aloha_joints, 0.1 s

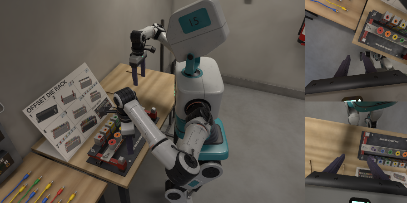R joints 114 46 -81 117 -62 104 -84, 347 -173 242, 0 1 -100, 34 94 1, 90. L joints 131 72 -98 116 -64 111 -121, 335 335 248, 0 -1 -100, 18 -98 1, 47. Torso joints 312. Base. Camera 198 962 1004, 5 -77 -63, -100 -5 -1
[2.281, 1.261, -1.713, 2.032, -1.117, 1.942, -2.118, 0.37, 1.997, 0.802, -1.417, 2.034, -1.085, 1.820, -1.474, 0.71, 0.312, 0.000, 0.000, 0.000]

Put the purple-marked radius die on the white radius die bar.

[2.281, 1.260, -1.714, 2.032, -1.118, 1.941, -2.117, 0.37, 2.061, 0.827, -1.464, 2.019, -1.050, 1.829, -1.515, 0.71, 0.312, 0.000, 0.000, 0.000]
